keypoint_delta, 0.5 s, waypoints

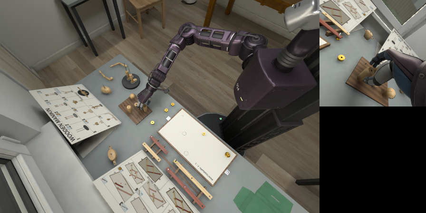R -102 812 422, -13 98 -12, -72 -18 -66, 37, tips 12 15 105, 20 64 106, 5 65 105, -8 34 55, -18 33 50. Base. Camera 1606, -2 89 46, 100 2 0

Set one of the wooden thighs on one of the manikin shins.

R500510500497500496504501502t500503500i500497500m500498500r500500500l501500500
